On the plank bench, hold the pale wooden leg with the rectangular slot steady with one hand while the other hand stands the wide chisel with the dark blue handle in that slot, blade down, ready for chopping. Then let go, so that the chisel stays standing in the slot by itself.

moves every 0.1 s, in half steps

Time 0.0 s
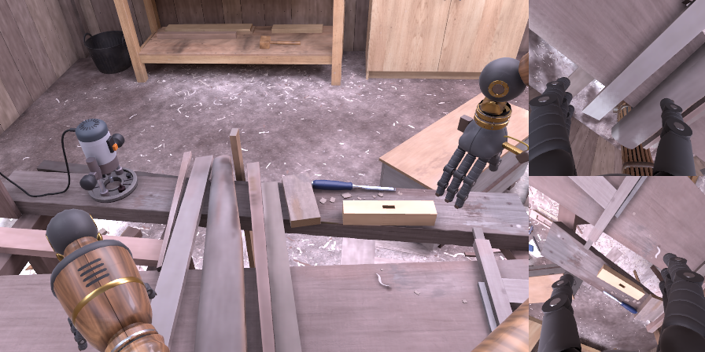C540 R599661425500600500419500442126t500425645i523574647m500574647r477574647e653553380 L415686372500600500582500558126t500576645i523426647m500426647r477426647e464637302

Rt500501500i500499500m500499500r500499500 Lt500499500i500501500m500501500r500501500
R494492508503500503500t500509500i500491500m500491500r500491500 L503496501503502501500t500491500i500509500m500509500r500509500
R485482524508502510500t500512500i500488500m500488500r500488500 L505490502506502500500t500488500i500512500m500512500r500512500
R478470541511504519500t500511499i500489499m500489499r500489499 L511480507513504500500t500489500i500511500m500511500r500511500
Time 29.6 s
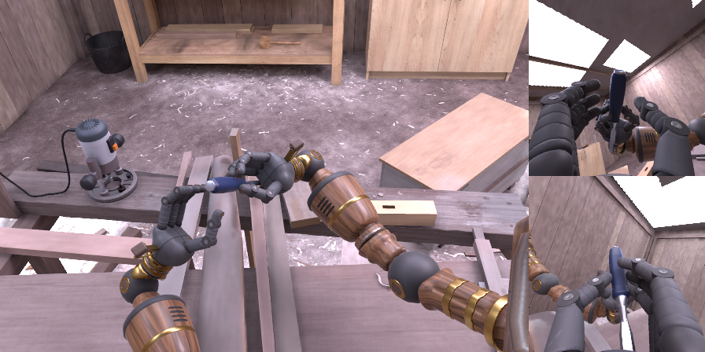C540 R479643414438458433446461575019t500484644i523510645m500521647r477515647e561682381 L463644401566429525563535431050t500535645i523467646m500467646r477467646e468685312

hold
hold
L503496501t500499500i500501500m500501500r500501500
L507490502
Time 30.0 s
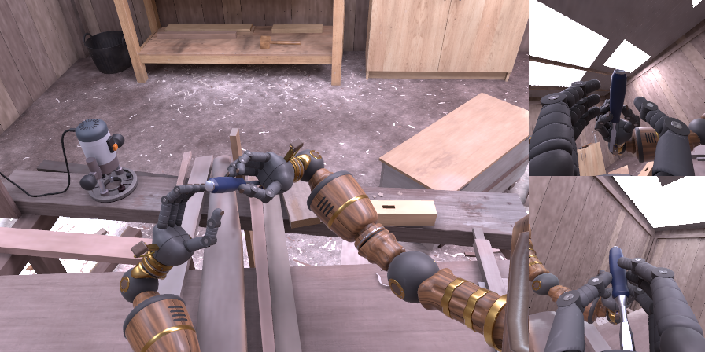C540 R479643414438458433446461574019t500484644i523510645m500521647r477515647e561682381 L463644401566429525563535431049t500535645i523468646m500468646r477468646e468685313

L517484505
L526478508
L525476510
L518478510
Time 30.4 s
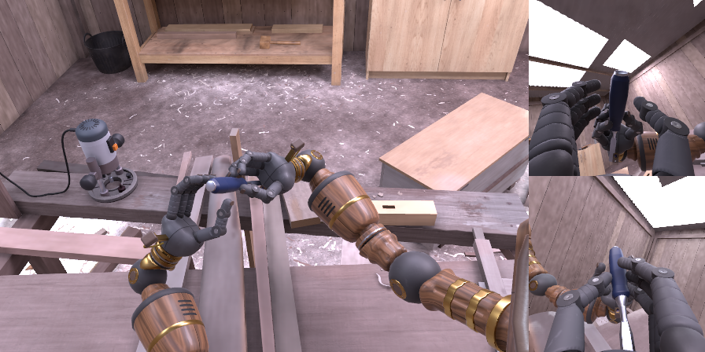C540 R479643414438458433446460574019t500484644i523510645m500521647r477515647e561682381 L468639403566429525563535431049t500534645i523468647m500468647r477468647e471686314

L515480505
L514484504
L511488502
Rr500498500 L509490501
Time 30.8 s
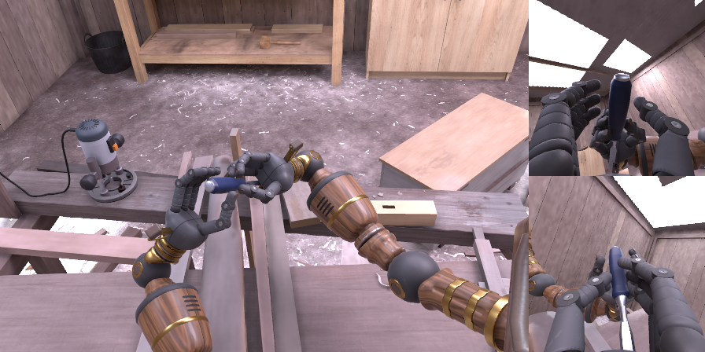C540 R479643414439458433446460574019t500484644i523510645m500521647r477515647e560682381 L470636404566429525563535431049t500534645i523468647m500468647r477468647e472686315

hold
hold
hold
R504498499 L504498499t500495500i500505500m500505500r500505500
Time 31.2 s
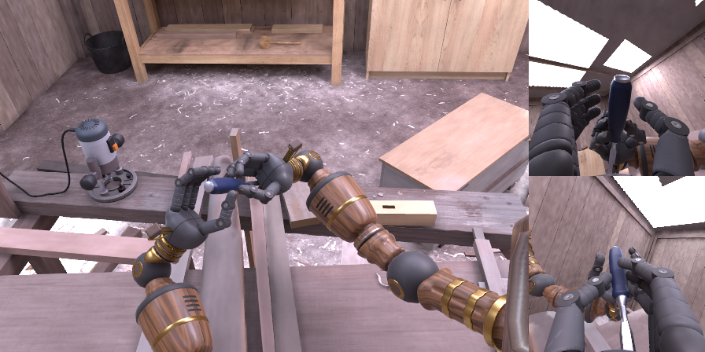C540 R479643413439458433446461574019t500484644i523510645m500521647r477515647e560682381 L470636404566429525563535431048t500534645i523468647m500468647r477468647e472686315

hold
R502498499 L502498499t500494500i500505500m500505500r500505500
R501500502 L501500502t500494500i500505500m500505500r500505500
Lt500494499i500505500m500505500r500505500
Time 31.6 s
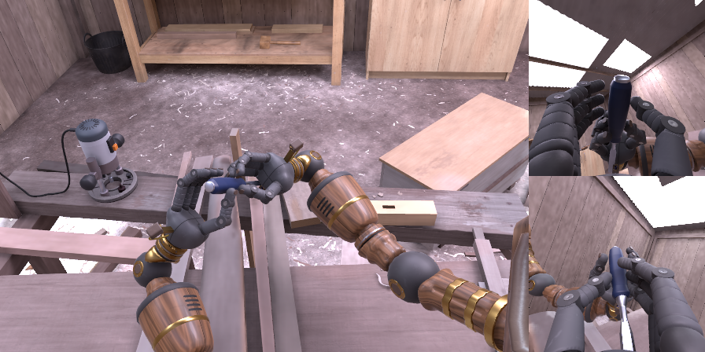C540 R479643414438458433446461575019t500484644i523510645m500521647r477515647e561682381 L471636405566429525563535431036t500528645i523475646m500475646r477475646e473686315

Lt500494499i500505500m500505500r500505500
R501496497 Lt500494500i500505500m500505500r500505500
Lt500499500i500505500m500505500r500505500
Lt500501500i500505500m500505500r500505500
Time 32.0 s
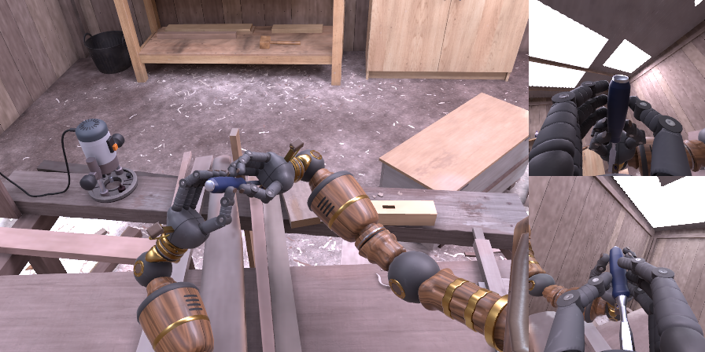C540 R479643414438458433446461575019t500484644i523510645m500521647r477515647e561682381 L471636405566429525563535431028t500525645i523481646m500480647r477480647e473686315

L499498498500498500500i500505500m500505500r500505500
L499498498i500505500m500499500r500505500
Li500505500m500499500r500500499
Lt500498500i500501500m500501500r500501500
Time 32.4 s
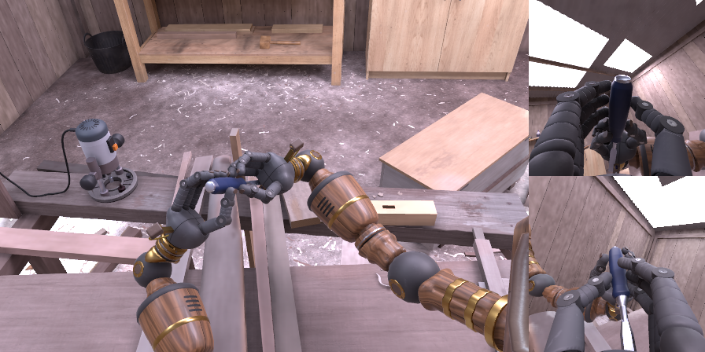C540 R479643414438458433446461574019t500484644i523510645m500521647r477515647e561682381 L471636405566429525564535432029t500528645i523485647m500481647r477483647e473686315

Lt500489496i500504498m500506498r500505498
Lt500480493i500508497m500511497r500510497
Lt500474489i500512495m500513495r500514495
Lt500476490
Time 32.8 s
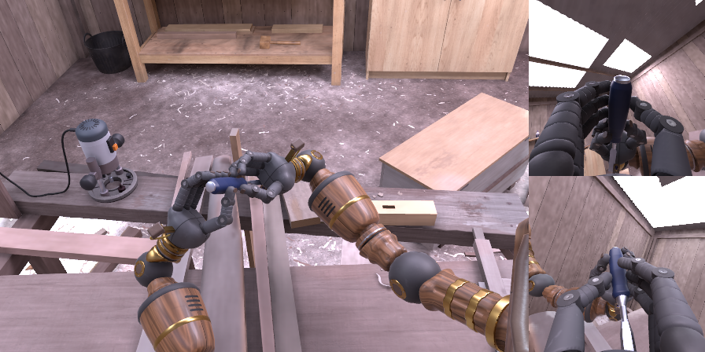C540 R480643414438458433446460575019t500484644i523510645m500521647r477515647e561682381 L471636404566429525564535431023t500525644i523485646m500484646r477484646e473686315

L497500499i500512495
Lt500477491
hold
hold
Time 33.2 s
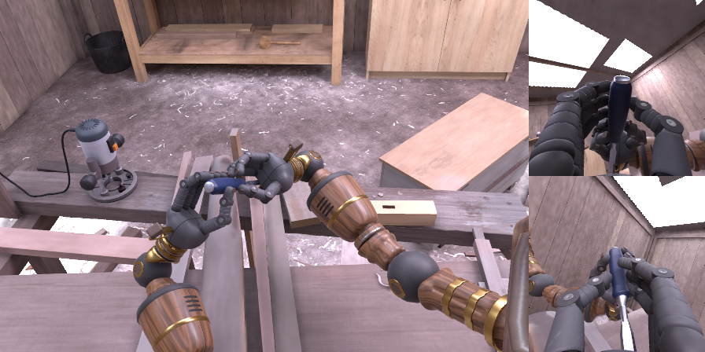C540 R479643414438458433446461574019t500484644i523510645m500521647r477515647e561682381 L471636405566429525564535432023t500524644i523485646m500484646r477484646e473686315

Lt500488496i500506498m500506498r500507498
Lt500500499i500501500m500501500r500501500
Lt500501500i500499500m500499500r500499500
R504498499 Lt500502500i500497500m500497500r500497500
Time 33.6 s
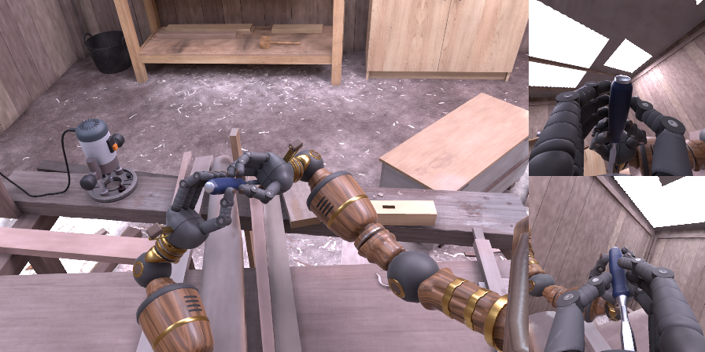C540 R479643414438458433446461574019t500484644i523510645m500521647r477515647e560682381 L470636405566429525564535432027t500527644i523484646m500482646r477483647e473686315

Lt500502500i500496500m500496500r500497500
L502498499
hold
hold
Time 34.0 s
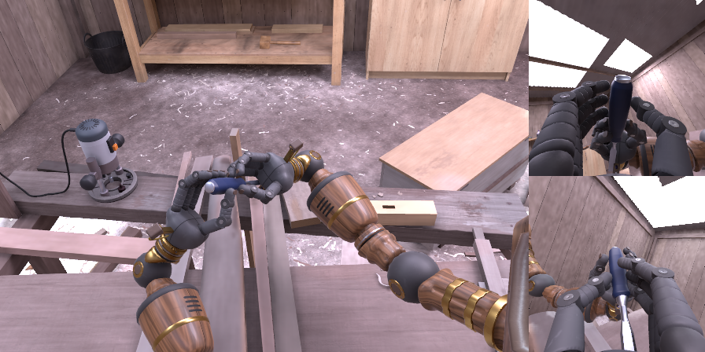C540 R479643413439458433446461574019t500484644i523510645m500521647r477515647e560682381 L470636404566429525564535432032t500529644i523481646m500479646r477480647e473686315

R499498498 L501500496
R503498501 L499506496
L499508496t500496501i500505500m500505500r500505500
Lr500501500
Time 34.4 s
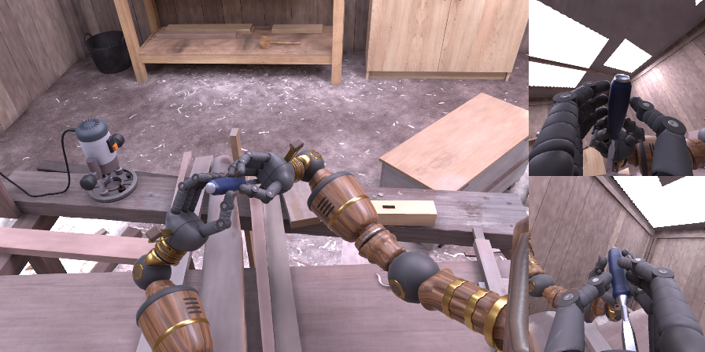C540 R479643414438458433446461574019t500484644i523510645m500521647r477515647e561682381 L470637404566429525564535432030t500528645i523482647m500480647r477480647e473687314

Lt500496500i500505500
R499498498 Lt500496498i500502499m500502499r500504498
Lt500486496i500506498m500506498r500510497
L500500500t500478492i500511496m500511496r500514496
L499500498t500476491i500512495m500513495r500515495
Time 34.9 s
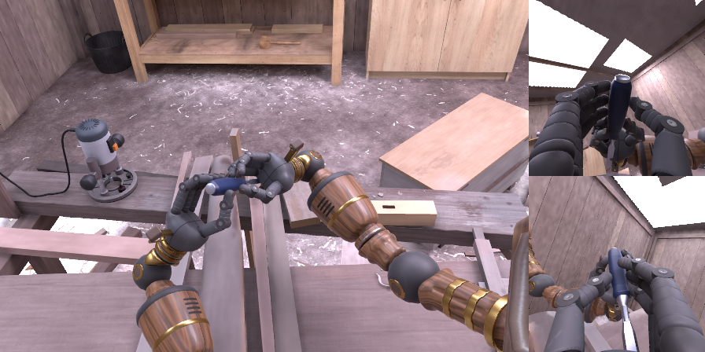C540 R479643414439458433446461574019t500484644i523510645m500521647r477515647e561682381 L470637404566429525564535432027t500525645i523483647m500481647r477481647e473687314

R499498498 Lt500476491i500513495m500514495r500516495
R501498497
hold
R500496500 L502498499
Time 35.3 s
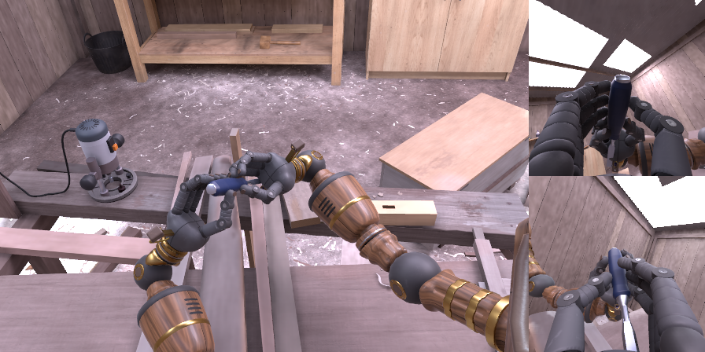C540 R480643413438458433446460575019t500484644i523510645m500521647r477515647e561682381 L471637404566429525564535431026t500525644i523484646m500482646r477482647e473687314

R496498501 L496500501
R496498499 L496500499
Rt500505498m500493498r500499499
Rt500499500m500499500r500499500
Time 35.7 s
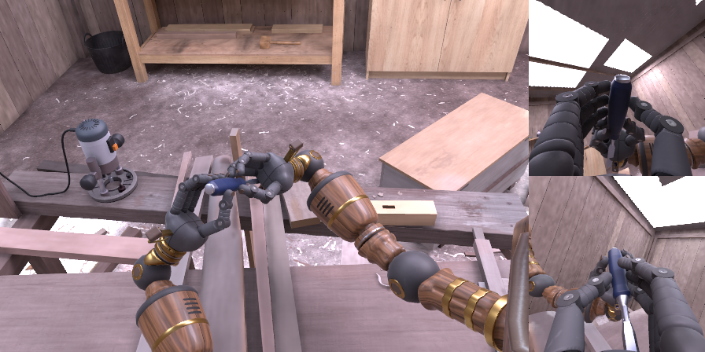C540 R479643414439458433446461574019t500484644i523510645m500521647r477515647e561682381 L470637404566429525564535432026t500525645i523484646m500482646r477482647e472687314

Rt500498500i500502500m500501500r500502500
Rt500497500i500503500m500503500r500503500 L502500499
Rt500497500i500505500m500504500r500505500
Rt500492501i500511501m500508500r500511500
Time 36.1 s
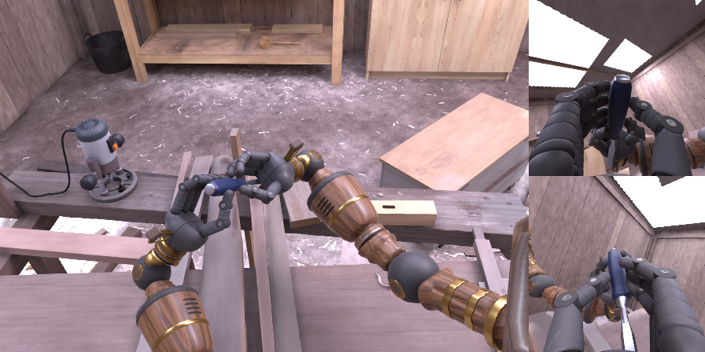C540 R479643414438458433446461575025t500481644i523513645m500524647r477518647e561682381 L470638404566429525564535432026t500525645i523484646m500482646r477482647e472687314

R502498499t500483500i500519501m500514499r500518499
Rt500485500i500518501m500510499r500514499 L503496497
R502500499t500490500m500505499r500508499
R502502499 L503498503
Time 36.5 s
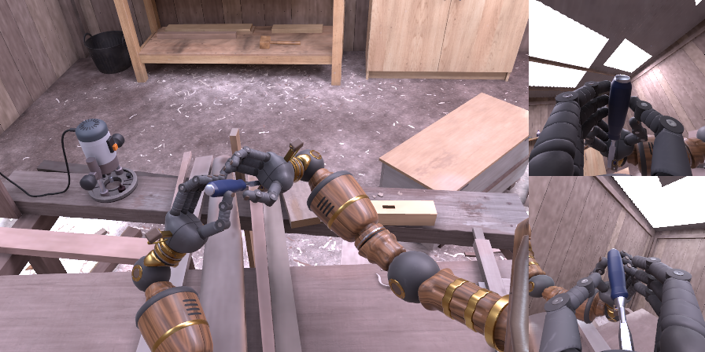C540 R479642414439458433446460574051t500467644i523531646m500535646r477534647e561682381 L470638403566429525564535432026t500525645i523484646m500482646r477482647e472687314

R502500499m500499500
R502498499
Rt500499500
hold
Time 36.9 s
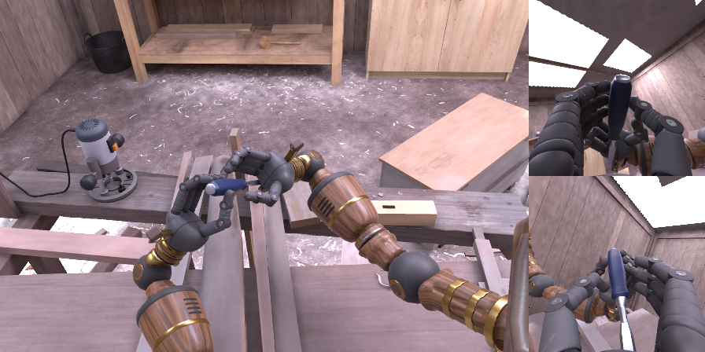C540 R479643414438458433446461575051t500465645i523533646m500534646r477534646e561682381 L470637404566429525564535431026t500525645i523484646m500482646r477482647e473687314

hold
R499498498 L499498498
hold
R501496497 L499498498
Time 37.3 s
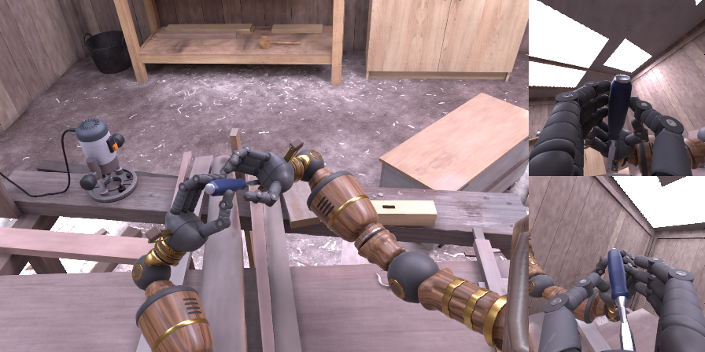C540 R479643414438458433446461575051t500465645i523533646m500534646r477534646e561682381 L470638404566429525564535431026t500525645i523484646m500482646r477482647e472687314

R504494501 L502498499
R510490499
R514484504
R518478509 L497500499
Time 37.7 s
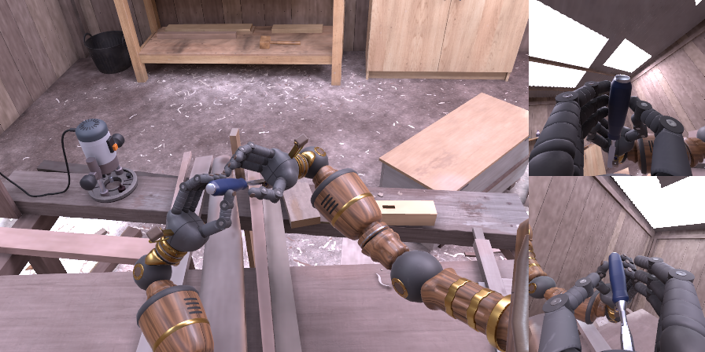C540 R482640415438458433446461575051t500465645i523533646m500534646r477534646e562682382 L470637404566429525564535431026t500525645i523484646m500482646r477482647e473687314

R525472510502500499500
R531470510504502501500
R534478513508506504500t500491500i500509500m500509500r500508500
R531498517514510504500t500488500i500512500m500512500r500511500 L501496497
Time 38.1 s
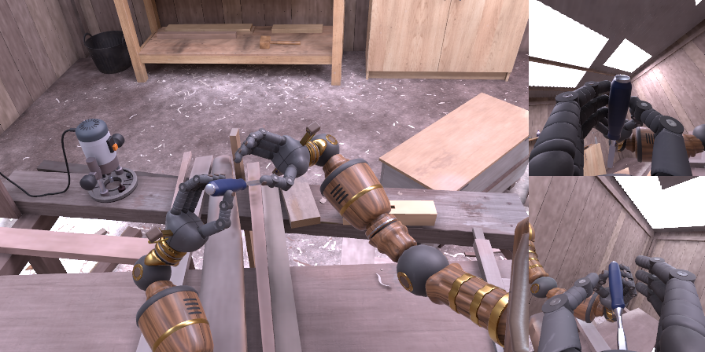C540 R488635418437460433449456574059t500461645i523537646m500538646r477538646e566681384 L470637404566429525564535432026t500525645i523484646m500482646r477482647e473687314

R526518519523514505500m500510500 L498498501
R522530520527518505500i500506500 L495498504498498501500
R522534522530518507500 L493496509492494501500
R522536520530520507500 L486496513488492502500
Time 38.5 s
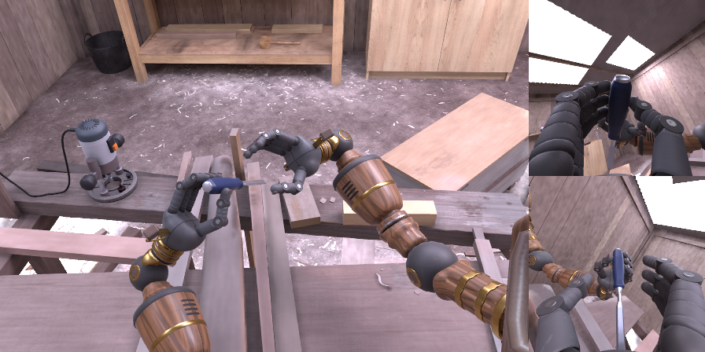C540 R493642423430471435461439569074t500454645i523545646m500545646r477545646e571682386 L468638406566431530566533432026t500525645i523484646m500482646r477482647e472687314

R521534518530520507500 L479494518485488505500
R522538520532518506500 L472494523481484507500
R524538521531516504500 L471496527479484505500
R526538520531516504500 L472496529479484505500
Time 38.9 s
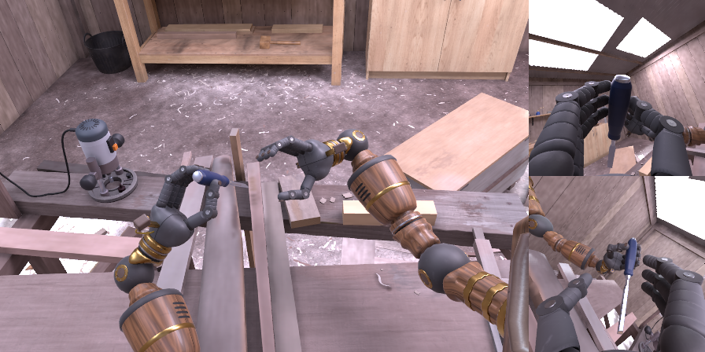C540 R497651427422483440472423557074t500453645i523545646m500545646r477545646e577685387 L462637411564440547572526435026t500525645i523484646m500482646r477482647e469687312

R526536520533514503500 L471494527479484505500
R528534520535512503500 L471494525479484505500
R528534520535512503500 L471494525480484505500
R528536520534512501500 L471494525480484505500
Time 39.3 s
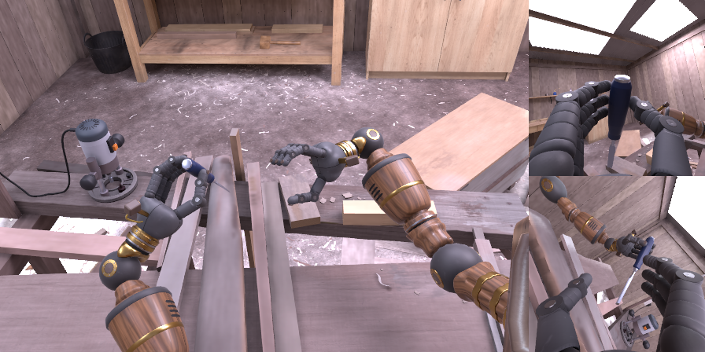C540 R503660432416497445479410538074t500453645i523545646m500545646r477545646e584686388 L455637418560451563578519441026t500525645i523484646m500482646r477482647e466686311

R526536520534510501500 L471494525479484505500
R527536518534510501500 L471492525479484505500
R530536519534508501500 L471494527479484505500
R532534519536506500500 L471494527479484505500
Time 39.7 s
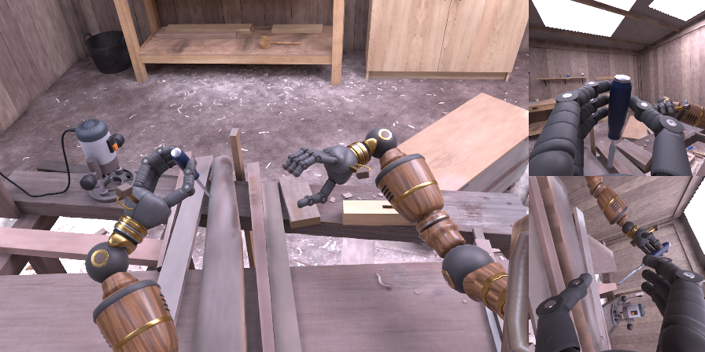C540 R510668437413510452482403514074t500453645i523545646m500545646r477545646e590688388 L449636425554465577584513447026t500525645i523484646m500482646r477482647e463683311

R538532518535506498500 L475492526479484507500
R536532519535504498500 L473492524479482507500
R533532520537502496500 L467494526479482505500
R532534519537500496500 L465496527479484505500
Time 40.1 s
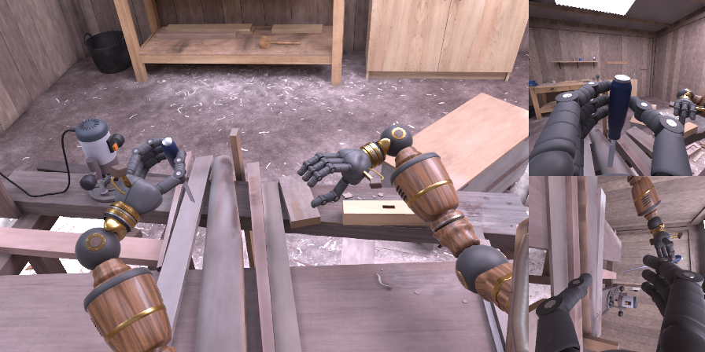C540 R518676442412524459480403487074t500453645i523545646m500545646r477545646e597689388 L442635431545481587590509456026t500525645i523484646m500482646r477482647e461678313

R536532519537500496500 L467494526479484505500
R538530518535500496500 L473492526479484505500
R540528518534500494500 L476492528479484505500
R542530517536498494500 L474494528479482505500
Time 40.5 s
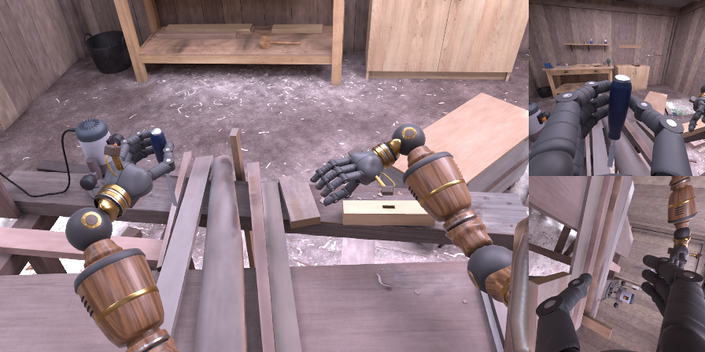C540 R526684446413537467477411461074t500453645i523545646m500545646r477545646e603690388 L435635437534497594594507466026t500525645i523484646m500482646r477482647e459670316

R545528518535496492500 L471494527479482507500
R545526518535496492500 L474494528479484507500
R546526516535494492500 L476494528480486505500
R546524516533492491500 L479494524482486504500
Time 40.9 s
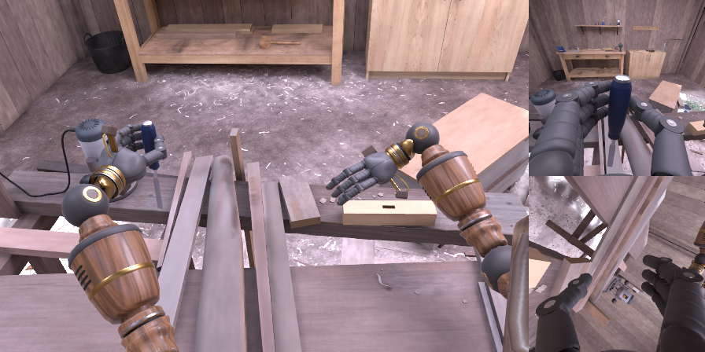C540 R536690451417550476474426438074t500453645i523545646m500545646r477545646e610690388 L429635444523513597597507476026t500525645i523484646m500482646r477482647e459658319

R544522516532492489500 L483494519487488505500
R546522516534492488500 L488494508491494503500
R547522513534490488500 L494494502494496502500
R548520515532490489500 L499496503498498501500
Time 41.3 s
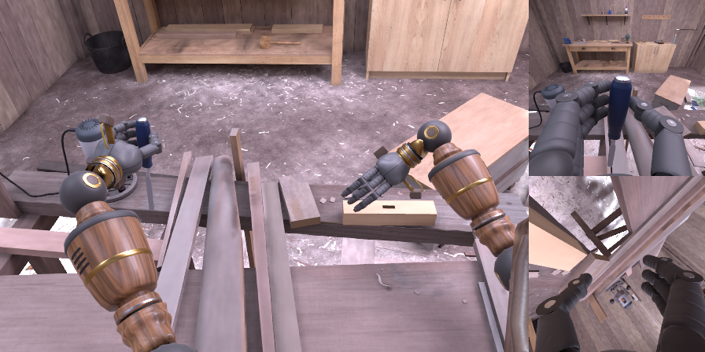C540 R546696454423562485473447420074t500453645i523545646m500545646r477545646e616689387 L426634445517519597598507481026t500525645i523484646m500482646r477482647e459650320

R548520517530488489500 L503500503
R550518516530486488500
R549514513531486485500
R549512513530486483500
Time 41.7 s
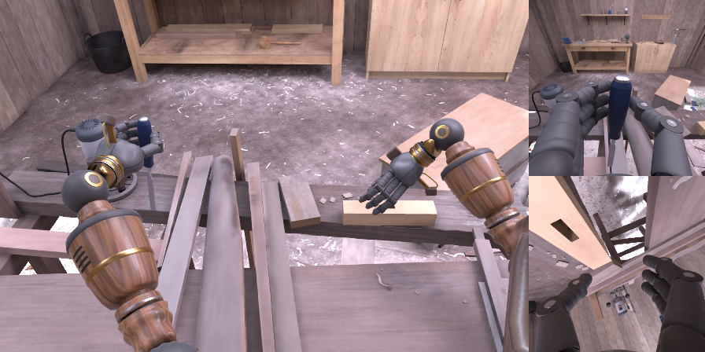C540 R557700458431572493478470407074t500453645i523545646m500545646r477545646e623688386 L427634446518519596598507481026t500525645i523484646m500482646r477482647e459649320

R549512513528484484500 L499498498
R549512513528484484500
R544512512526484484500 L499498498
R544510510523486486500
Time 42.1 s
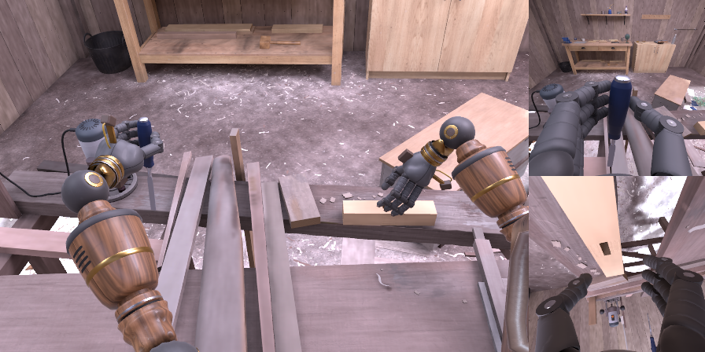C540 R568703461441581501487492401074t500453645i523545646m500545646r477545646e629687385 L427634446518519596598507480026t500525645i523484646m500482646r477482647e459649320

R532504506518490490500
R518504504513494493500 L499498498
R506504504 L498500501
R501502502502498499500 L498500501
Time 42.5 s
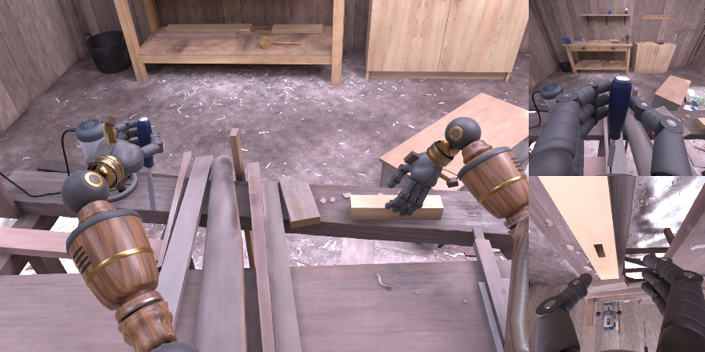C540 R571704463444583505491500400074t500453645i523545646m500545646r477545646e632687384 L426634446518519597598507481026t500525645i523484646m500482646r477482647e459650320

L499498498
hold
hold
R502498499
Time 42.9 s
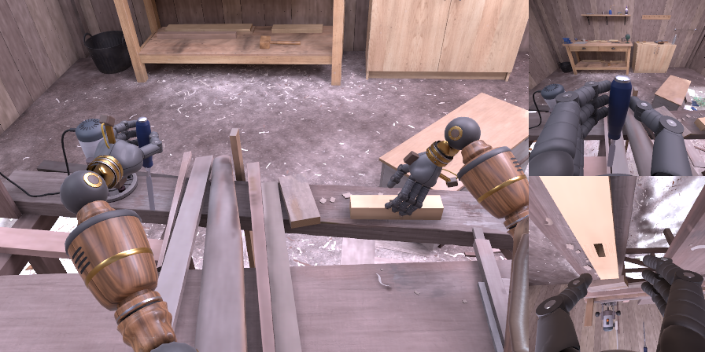C540 R571704462444583505492500400074t500453645i523545646m500545646r477545646e631687384 L426634446518519597598507481026t500525645i523484646m500482646r477482647e459650320

R507500502t500503500i500497500m500497500r500497500
R521506512500502500500t500505500m500498500r500498500
R533512520t500503500m500497500r500497500
R531522521t500506500i500497500m500497500r500497500
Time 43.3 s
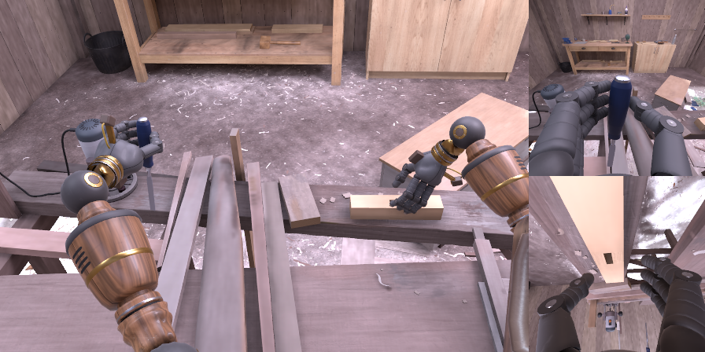C540 R576706466444583505491500400068t500457645i523543646m500543646r477543646e632686385 L426634446518519597598507481026t500525645i523484646m500482646r477482647e459650320

R522532515t500500501i500499500m500499500r500499500
R511538507t500499500
R504538499499502498500t500498500 L501496497
R501534497
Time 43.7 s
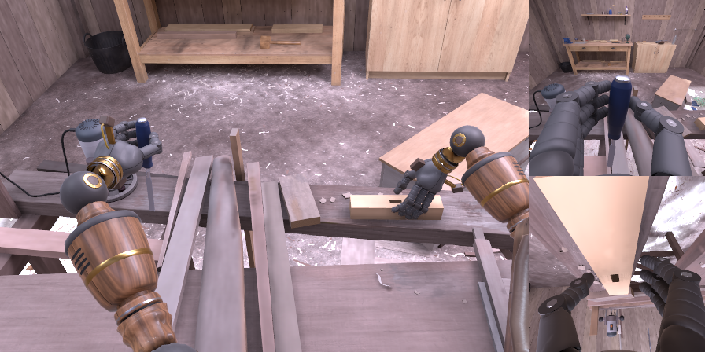C540 R578715467445583505490500400067t500457645i523542646m500542646r477542646e632687384 L426634445517519597598507481026t500525645i523484646m500482646r477482647e459650320

R503528501500500500500
R503520501
R500510500
R499504498
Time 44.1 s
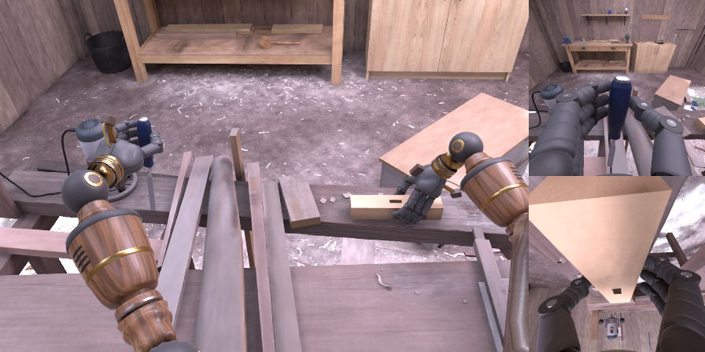C540 R578719467445583505491500400068t500456645i523542646m500542646r477542646e632689383 L426634446518519597598507481026t500525645i523484646m500482646r477482647e459649320

hold
hold
R497498499t500504500i500496500m500496500r500496500
Rt500505500i500495500m500495500r500495500
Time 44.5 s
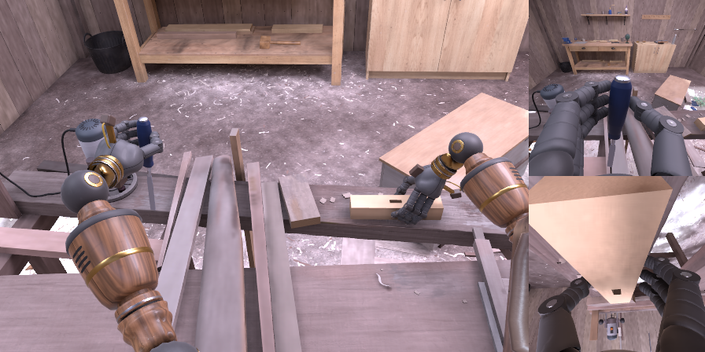C540 R578719467445583505491500400065t500458645i523540646m500540646r477540646e632689383 L426634446518519596598507481026t500525645i523484646m500482646r477482647e459649320

Rt500505500i500495500m500495500r500495500
Rt500505500i500495500m500495500r500495500
Rt500505500i500495500m500495500r500495500
Rt500505500i500495500m500495500r500495500
